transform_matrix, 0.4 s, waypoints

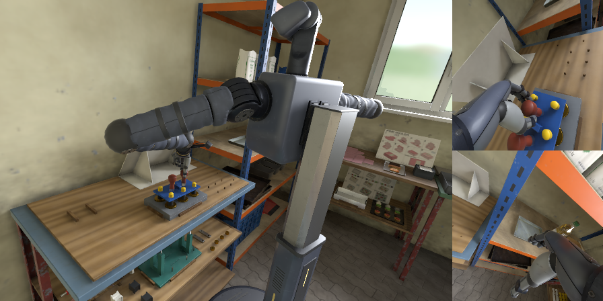R 391 -431 381, 0 0 -100, 100 5 0, 96, tips 15 -12 123, 21 106 124, 4 106 125, -13 107 122, -28 104 102. L 412 190 153, -2 0 -100, -91 41 1, 29, tips 15 -25 124, 24 -69 125, 6 -69 125, -10 -40 61, -21 -39 55. Base. Camera -451 681 632, 72 -61 -33, -61 -79 12
right matrix: -0.046 0.999 0.004 0.391 0.999 0.046 0.001 -0.431 0.001 0.004 -1.000 0.381; gripper: 0.096; thumb: 0.015 -0.012 0.123; index: 0.021 0.106 0.124; middle: 0.004 0.106 0.125; ring: -0.013 0.107 0.122; little: -0.028 0.104 0.102
left matrix: -0.413 -0.911 -0.016 0.412 -0.911 0.413 -0.003 0.190 0.010 0.013 -1.000 0.153; gripper: 0.029; thumb: 0.015 -0.025 0.124; index: 0.024 -0.069 0.125; middle: 0.006 -0.069 0.125; ring: -0.010 -0.040 0.061; little: -0.021 -0.039 0.055
base: 0.000 0.000 0.000

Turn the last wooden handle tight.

left matrix: -0.848 -0.529 -0.022 0.411 -0.529 0.848 -0.001 0.190 0.019 0.010 -1.000 0.153; gripper: 0.014; thumb: 0.016 -0.046 0.118; index: 0.023 -0.059 0.123; middle: 0.006 -0.058 0.121; ring: -0.010 -0.041 0.057; little: -0.021 -0.040 0.053
